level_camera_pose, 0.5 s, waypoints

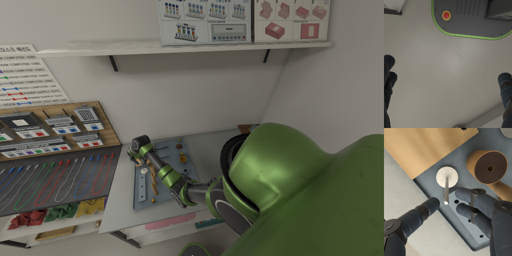R -347 744 496, 0 100 0, 98 0 -21, 20, tips 0 -19 146, 12 18 147, -12 18 147. L -182 874 -216, -9 99 8, 72 12 -68, 126, tips 0 75 145, 12 -74 147, -12 -74 147. Base. Head -47 41. Camera 1616, 0 65 76, 100 0 0
R413686374500600500598500479020t500500500i500500500m500500500 L454719196491599508572512432126t500500500i500500500m500500500 B500500500 E500500

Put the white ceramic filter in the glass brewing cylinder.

R413686374500600500598500479002t500510500i500491500m500491500
